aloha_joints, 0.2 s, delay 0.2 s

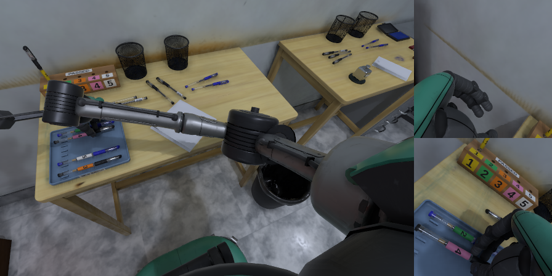R joints 62 3 -67 83 15 -84 67, 550 106 786, 0 5 -100, 100 0 0, 6, tips 15 35 125, 24 55 126, 7 56 125, -10 40 63, -21 40 57. L joints 24 12 8 119 3 -75 73, 607 310 926, 67 -40 -63, -50 -86 1, 24, tips 15 -27 125, 24 -66 125, 6 -66 125, -10 -41 66, -21 -39 59. Torso joints 193. Base. Head -24 46. Camera 152 -32 1227, 49 -28 -83, -40 -91 8
[0.421, 0.210, 0.145, 2.074, 0.047, -1.306, 1.280, 0.25, 0.015, -0.027, 0.125, 0.024, -0.066, 0.125, 0.006, -0.066, 0.125, -0.010, -0.041, 0.066, -0.021, -0.039, 0.059, 1.090, 0.059, -1.171, 1.457, 0.270, -1.468, 1.175, 0.06, 0.015, 0.035, 0.125, 0.024, 0.055, 0.126, 0.007, 0.056, 0.125, -0.010, 0.040, 0.063, -0.021, 0.040, 0.057, 0.193, 0.000, 0.000, 0.000, -0.418, 0.805]

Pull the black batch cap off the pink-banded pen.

[0.362, 0.215, 0.067, 2.142, 0.100, -1.330, 1.383, 0.25, 0.015, -0.027, 0.125, 0.024, -0.066, 0.125, 0.006, -0.066, 0.125, -0.010, -0.041, 0.066, -0.021, -0.039, 0.059, 0.980, 0.218, -1.024, 1.730, 0.248, -1.505, 1.399, 0.00, 0.016, 0.042, 0.123, 0.023, 0.051, 0.125, 0.006, 0.054, 0.124, -0.010, 0.041, 0.061, -0.021, 0.040, 0.056, 0.193, 0.000, 0.000, 0.000, -0.417, 0.803]
